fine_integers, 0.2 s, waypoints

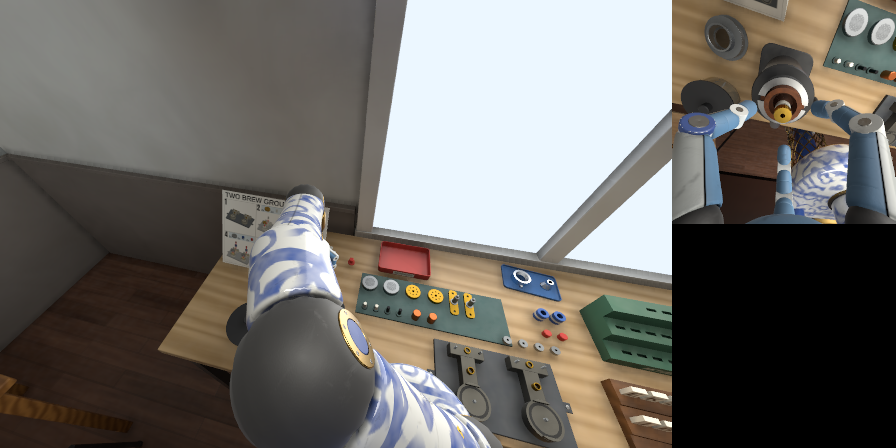R 349 308 288, 0 0 -100, -26 -96 0, 69, tips 0 -43 146, 37 22 146, -37 21 146. Base. Camera 19 170 845, 68 16 -71, 23 -97 0
34925,30807,28761,31135,-4183,71,6945,0,-4289,14618,3674,2160,14631,-3688,2146,14616,0,0,0

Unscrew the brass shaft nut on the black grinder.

34910,30867,27689,31122,-4140,73,6294,0,-3788,14618,3224,1860,14631,-3238,1896,14616,3,2,1
